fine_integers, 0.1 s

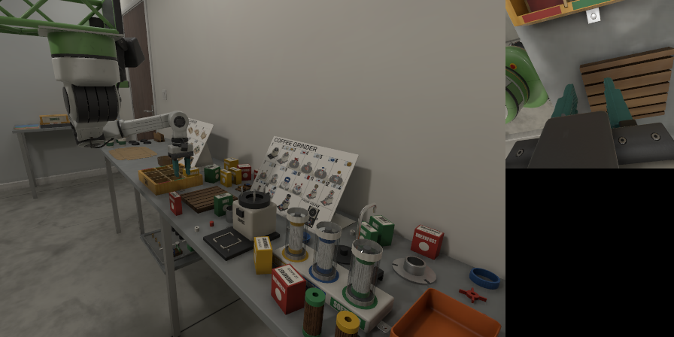R 653 235 119, 1 1 -100, 100 -2 1, 40. Base. Camera 228 -823 483, 58 76 -30, 80 -60 1
65303,23461,11858,-22428,-21983,-179,3995,0,0,0

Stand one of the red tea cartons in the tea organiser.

61373,17833,11822,-22595,-21815,-49,3995,0,-1,-2
